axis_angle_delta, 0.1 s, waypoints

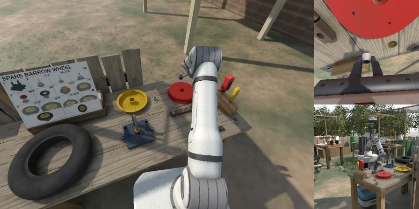R 697 -259 103, -3 -51 -86, 100 -9 1, 23. Base. Head -7 49. Camera 1 140 757, 65 -8 -75, -13 -99 0

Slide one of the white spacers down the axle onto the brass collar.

position: -5.7 9.9 4.1; rotation: -0.02 0.14 0.99 3.9; gripper: 1.7
base: 0.0 0.0 0.1
